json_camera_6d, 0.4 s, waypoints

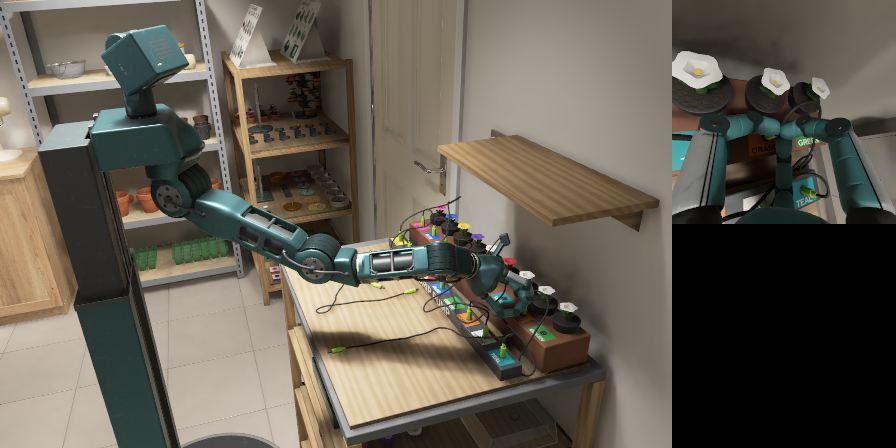R 423 175 1194, 83 55 4, -20 37 -91, 2, tips 0 -14 137, 3 2 137, -9 5 135. Base. Camera 808, -5 -90 -43
{"arm": {"position": [0.423, 0.175, 1.194], "rotation": [0.514, -0.746, -0.423, -0.201, 0.374, -0.905], "gripper": 0.002, "thumb": [0.000, -0.014, 0.137], "index": [0.003, 0.002, 0.137], "middle": [-0.009, 0.005, 0.135]}, "base": [0.000, 0.000, 0.000]}

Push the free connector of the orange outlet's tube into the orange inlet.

{"arm": {"position": [0.423, 0.198, 1.206], "rotation": [0.525, -0.740, -0.421, -0.201, 0.373, -0.906], "gripper": 0.011, "thumb": [0.000, 0.005, 0.122], "index": [-0.021, -0.012, 0.111], "middle": [0.012, -0.007, 0.114]}, "base": [0.000, 0.000, 0.000]}
